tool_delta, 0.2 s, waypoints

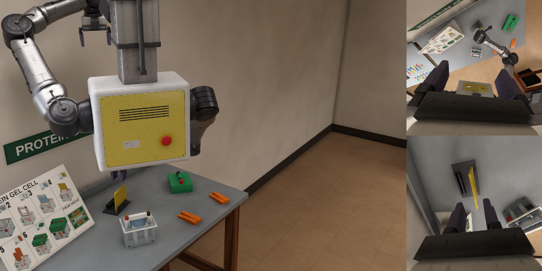R -383 900 1677, 0 100 0, 94 0 -33, 36. L -436 288 1689, 0 100 1, 95 0 33, 94. Base. Camera 1069, 0 38 92, 100 -1 0

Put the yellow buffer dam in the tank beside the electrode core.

R500500522500500499495 L500500500
